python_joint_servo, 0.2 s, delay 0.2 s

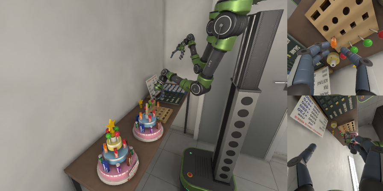R joints 57 16 131 -132 107 19, 410 -440 1262, 31 53 -79, -87 50 0, 100, tips 0 -59 146, 12 58 147, -12 58 147. L joints -39 11 88 -38 -86 -102, 502 -31 959, 4 -5 -100, 77 63 0, 27, tips 0 22 145, 12 -22 146, -12 -22 147. Torso joints 785. Base. Camera 230 1056 1514, 32 -85 -42, -94 -34 -5
right.servo_j([0.990, 0.271, 2.279, -2.301, 1.874, 0.333])
right.gripper.move(0.100)
right.move_thumb(0.000, -0.059, 0.146)
right.move_index(0.012, 0.058, 0.147)
right.move_middle(-0.012, 0.058, 0.147)
left.servo_j([-0.673, 0.198, 1.528, -0.667, -1.503, -1.787])
left.gripper.move(0.027)
left.move_thumb(0.000, 0.022, 0.145)
left.move_index(0.012, -0.022, 0.146)
left.move_middle(-0.012, -0.022, 0.147)
torso.move(0.785)
base.move(0.000, 0.000, 0.000)

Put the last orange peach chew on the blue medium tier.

right.servo_j([0.991, 0.271, 2.280, -2.300, 1.875, 0.334])
right.move_thumb(0.000, -0.060, 0.146)
left.servo_j([-0.676, 0.231, 1.434, -0.663, -1.438, -1.775])
left.move_thumb(0.000, 0.023, 0.145)
